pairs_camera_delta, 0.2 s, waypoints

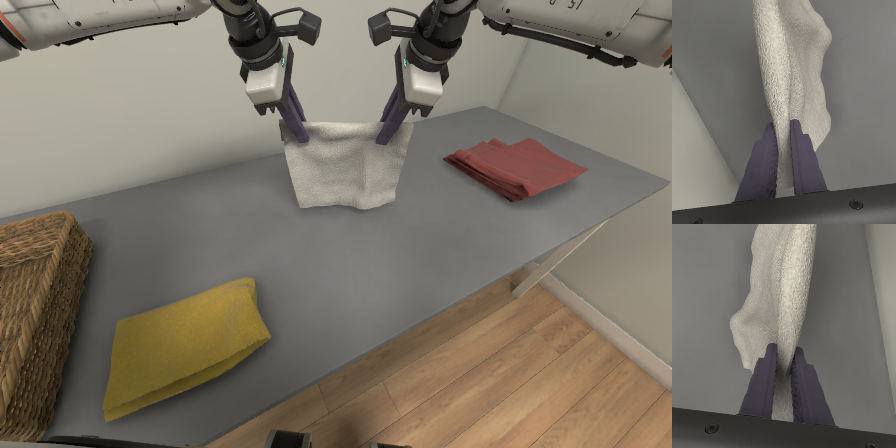R 98 -189 508, -20 34 92, 3 -94 35, 15. L -70 -194 511, 22 34 91, -3 94 -34, 14. Base. Head 6 46. Camera 1234, 0 -70 -72

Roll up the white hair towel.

R: position x=+1 y=-26 z=+16 rotation rx=+6.0 ry=+0.4 rz=-0.3 grip=-3 | L: position x=+0 y=-25 z=+17 rotation rx=+5.5 ry=+0.0 rz=+0.0 grip=-4 | base forward=+0 left=+0 turn_left=+0.0
